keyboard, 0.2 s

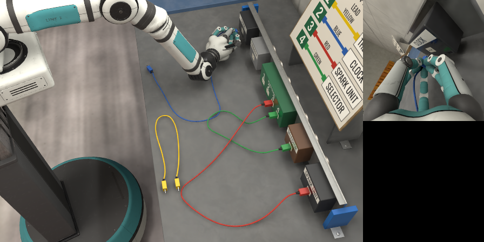R 127 958 1134, 51 9 86, -31 95 8, 11, tips 0 -13 147, 13 -4 144, 8 11 147, -7 13 146, -13 -5 146. Base. Camera 1016, -6 80 60, 100 7 0

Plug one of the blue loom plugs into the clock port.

> d2 k1 x11
